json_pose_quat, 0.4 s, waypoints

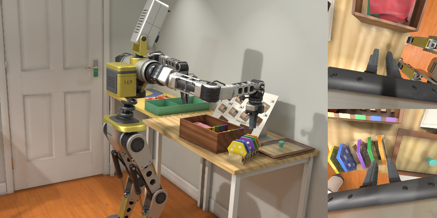R 428 -505 148, 0 0 -100, 94 35 0, 21. L 338 -38 182, 0 -26 -97, -100 -6 1, 18. Base. Camera -922 -1793 686, 52 82 -25, 85 -53 4
{"right": {"position": [0.428, -0.505, 0.148], "rotation": [0.002, -0.572, -0.820, 0.000], "gripper": 0.021}, "left": {"position": [0.338, -0.038, 0.182], "rotation": [0.093, 0.721, -0.681, 0.091], "gripper": 0.018}, "base": [0.000, 0.000, 0.000]}

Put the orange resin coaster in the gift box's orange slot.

{"right": {"position": [0.428, -0.506, 0.141], "rotation": [0.000, -0.573, -0.820, 0.001]}}
